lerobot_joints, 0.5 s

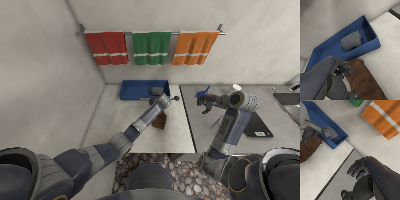R joints 37 21 -11 117 24 -104 -20, 435 -306 490, 0 0 -100, 99 14 0, 43, tips 15 18 124, 21 75 125, 4 76 125, -13 76 122, -28 78 109. L joints -29 36 -16 62 -21 -79 61, 543 -59 343, -3 -1 -100, -96 -27 3, 45, tips 15 -17 125, 21 -76 125, 4 -77 125, -13 -77 122, -28 -79 109. Torso joints 752. Base. Head 0 52. Camera 109 -2 984, 62 0 -79, 0 -100 0
{"right_j1.pos": 37.0, "right_j2.pos": 20.8, "right_j3.pos": -11.2, "right_j4.pos": 117.4, "right_j5.pos": 24.0, "right_j6.pos": -104.0, "right_j7.pos": -20.5, "right_grip.pos": 44, "right_thumb_x.pos": 15.3, "right_thumb_y.pos": 17.9, "right_thumb_z.pos": 124.4, "right_index_x.pos": 20.9, "right_index_y.pos": 75.3, "right_index_z.pos": 125.2, "right_middle_x.pos": 3.9, "right_middle_y.pos": 75.6, "right_middle_z.pos": 125.1, "right_ring_x.pos": -12.8, "right_ring_y.pos": 75.6, "right_ring_z.pos": 121.9, "right_little_x.pos": -27.7, "right_little_y.pos": 77.7, "right_little_z.pos": 109.3, "left_j1.pos": -29.5, "left_j2.pos": 36.2, "left_j3.pos": -16.5, "left_j4.pos": 62.3, "left_j5.pos": -21.0, "left_j6.pos": -79.2, "left_j7.pos": 61.1, "left_grip.pos": 47, "left_thumb_x.pos": 15.2, "left_thumb_y.pos": -16.8, "left_thumb_z.pos": 124.7, "left_index_x.pos": 20.9, "left_index_y.pos": -76.4, "left_index_z.pos": 124.9, "left_middle_x.pos": 3.9, "left_middle_y.pos": -76.9, "left_middle_z.pos": 124.9, "left_ring_x.pos": -12.6, "left_ring_y.pos": -76.9, "left_ring_z.pos": 121.9, "left_little_x.pos": -27.6, "left_little_y.pos": -79.1, "left_little_z.pos": 109.2, "t1.pos": 752.0, "forward.pos": 0.0, "left.pos": 0.0, "turn_left.pos": 0.0, "pan.pos": 0.0, "tilt.pos": 51.9}

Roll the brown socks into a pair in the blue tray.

{"right_j1.pos": 37.0, "right_j2.pos": 20.8, "right_j3.pos": -11.2, "right_j4.pos": 117.4, "right_j5.pos": 24.0, "right_j6.pos": -104.0, "right_j7.pos": -20.5, "right_grip.pos": 44, "right_thumb_x.pos": 15.4, "right_thumb_y.pos": 17.9, "right_thumb_z.pos": 124.4, "right_index_x.pos": 20.9, "right_index_y.pos": 75.4, "right_index_z.pos": 125.2, "right_middle_x.pos": 3.9, "right_middle_y.pos": 75.7, "right_middle_z.pos": 125.1, "right_ring_x.pos": -12.8, "right_ring_y.pos": 75.7, "right_ring_z.pos": 121.9, "right_little_x.pos": -27.6, "right_little_y.pos": 77.5, "right_little_z.pos": 109.3, "left_j1.pos": -25.5, "left_j2.pos": 30.0, "left_j3.pos": -17.9, "left_j4.pos": 76.3, "left_j5.pos": -18.7, "left_j6.pos": -79.9, "left_j7.pos": 48.1, "left_grip.pos": 47, "left_thumb_x.pos": 15.1, "left_thumb_y.pos": -16.8, "left_thumb_z.pos": 124.4, "left_index_x.pos": 20.6, "left_index_y.pos": -77.1, "left_index_z.pos": 125.5, "left_middle_x.pos": 3.9, "left_middle_y.pos": -76.5, "left_middle_z.pos": 125.8, "left_ring_x.pos": -12.4, "left_ring_y.pos": -77.2, "left_ring_z.pos": 121.9, "left_little_x.pos": -27.6, "left_little_y.pos": -79.3, "left_little_z.pos": 109.2, "t1.pos": 752.0, "forward.pos": 0.0, "left.pos": 0.0, "turn_left.pos": 0.0, "pan.pos": 0.1, "tilt.pos": 51.9}
